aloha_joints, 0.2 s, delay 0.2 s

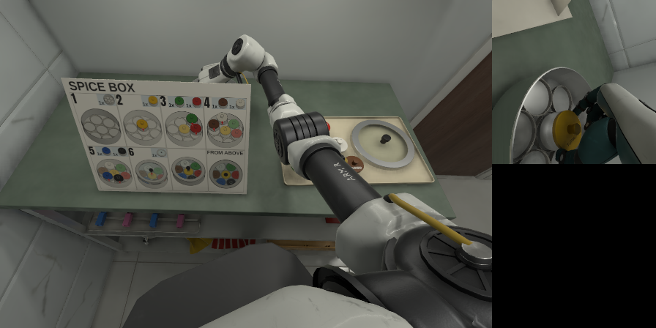R joints 61 12 33 -135 69 77, 713 -169 56, 39 -9 -92, 22 98 0, 35, tips 15 12 125, 15 81 126, 6 44 68, -10 42 61, -21 40 56. Torso joints 287. Base. Camera 100 -31 591, 48 -22 -85, -37 -93 3
[1.061, 0.201, 0.570, -2.353, 1.199, 1.345, 0.37, 0.015, 0.012, 0.125, 0.015, 0.081, 0.126, 0.006, 0.044, 0.068, -0.010, 0.042, 0.061, -0.021, 0.040, 0.056, 0.287, 0.000, 0.000, 0.000]

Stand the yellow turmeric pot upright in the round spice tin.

[1.073, 0.198, 0.509, -2.342, 1.158, 1.304, 0.21, 0.015, 0.015, 0.125, 0.016, 0.078, 0.126, 0.006, 0.044, 0.068, -0.010, 0.042, 0.060, -0.021, 0.040, 0.056, 0.287, 0.000, 0.000, 0.000]
